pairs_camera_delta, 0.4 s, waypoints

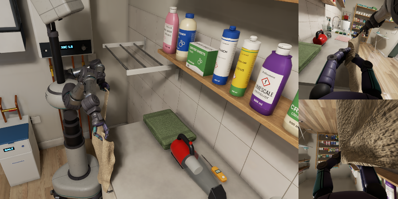R -189 161 894, 43 86 -30, 80 -20 57, 1, tips 0 -13 95, 8 -3 94, -8 1 97. L -249 -54 1229, 43 51 -74, -88 8 -46, 0, tips 0 5 97, 8 0 97, -8 -4 99. Camera 843, 6 -86 -51

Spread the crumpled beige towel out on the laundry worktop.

R: position x=+70 y=+35 z=+49 rotation rx=-3.0 ry=-8.4 rz=+0.9 grip=-1 thumb thumb_x=+0 thumb_y=+19 thumb_z=-10 index index_x=+0 index_y=-12 index_z=-6 middle middle_x=+0 middle_y=-16 middle_z=-10 | L: position x=+48 y=+38 z=+47 rotation rx=-3.3 ry=-12.5 rz=+1.8 thumb thumb_x=+0 thumb_y=-23 thumb_z=-16 index index_x=+0 index_y=+16 index_z=-10 middle middle_x=+0 middle_y=+21 middle_z=-13
